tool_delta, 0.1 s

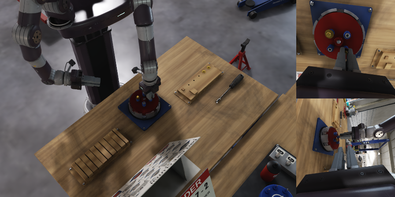R -264 1134 883, 98 19 -1, 19 -98 -2, 12. L -16 1215 856, 1 100 1, 77 -1 64, 9. Base. Camera 2173, -2 82 57, 100 2 0

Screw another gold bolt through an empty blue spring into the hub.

R500500500 L501501501500500553491 B500500500
